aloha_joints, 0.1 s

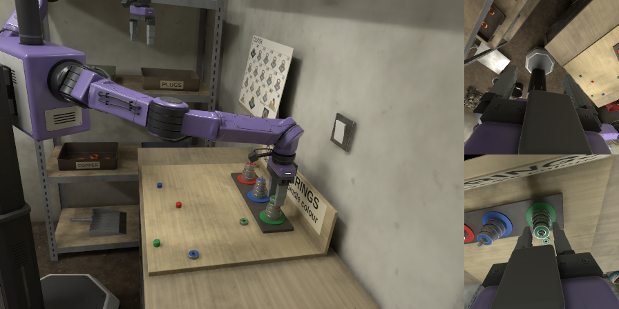R joints 57 85 115 59 -58 -98 38, 401 -712 963, 0 0 -100, -58 -81 0, 44. L joints 150 6 48 69 12 -115 78, 492 50 1316, 0 0 -100, 0 -100 0, 94. Torso joints 819. Base. Camera -412 -1122 1481, 74 54 -40, 62 -78 11
[2.624, 0.111, 0.834, 1.206, 0.216, -2.003, 1.370, 1.00, 0.988, 1.488, 2.015, 1.023, -1.016, -1.713, 0.669, 0.47, 0.819, 0.000, 0.000, 0.000]

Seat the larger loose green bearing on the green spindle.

[2.624, 0.112, 0.834, 1.207, 0.216, -2.002, 1.370, 1.00, 1.019, 1.498, 2.025, 1.033, -1.009, -1.764, 0.695, 0.47, 0.819, 0.000, 0.000, 0.000]
